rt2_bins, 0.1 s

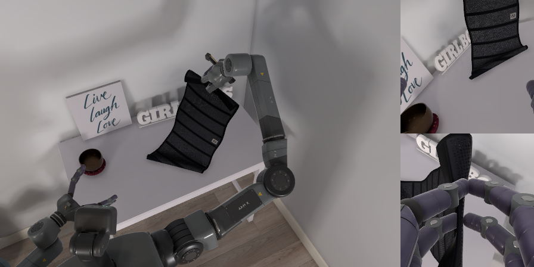R 650 -619 475, 67 7 -74, 40 -87 28, 0, tips 22 -4 176, 22 8 177, -22 3 173, -22 -17 173. L 513 -43 248, 47 -88 -7, -82 -41 -39, 151, tips 22 88 176, 22 -88 176, -22 -88 176, -22 88 176. Camera -354 -99 1468, 58 -27 -77, -44 -90 -1

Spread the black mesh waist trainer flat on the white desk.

0 130 116 143 122 127 121 255 128 128 128 128 128 128 128 128 128 128 128 128 128 128 128 128 128 128 0 128 128 128 128 128 128 128 128 128 128 128 128
